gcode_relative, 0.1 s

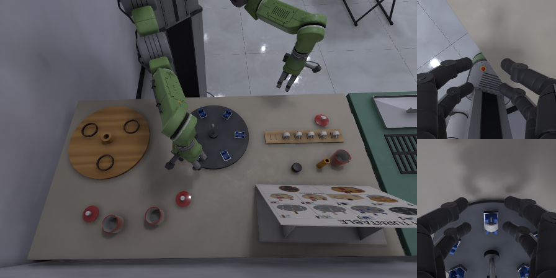R 444 -328 85, 0 1 -100, -96 -28 0, 43, tips 18 -30 147, 18 30 147, -18 29 146, -18 -29 146. L 431 198 84, 0 0 -100, 29 -96 0, 34, tips 18 25 146, 18 -25 146, -18 -25 147, -18 25 147. Base. Camera 690 -420 774, -35 25 -90, 63 77 -3

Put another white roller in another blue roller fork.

T1 G91 G1 X8.7 Y-21.6 Z-0.1
T2 G91 G1 X0.3 Y-0.3 Z-0.1 A0.0 B0.0 C0.0 S34.3
